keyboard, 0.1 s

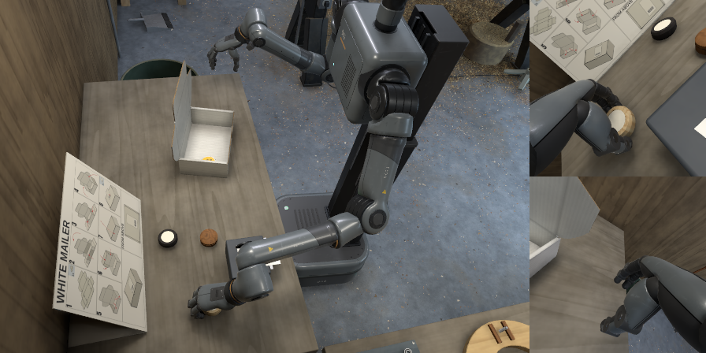R -58 959 1259, 0 100 0, -99 0 12, 68, tips 17 4 123, 27 89 125, 6 89 124, -16 89 121. L -34 1089 389, 1 100 0, 100 -1 2, 50, tips 16 -13 123, 27 -81 124, 6 -80 124, -15 -74 121. Base. Camera 1105, 8 79 61, 99 -10 0

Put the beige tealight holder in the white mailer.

R> x1 L> r15 x14
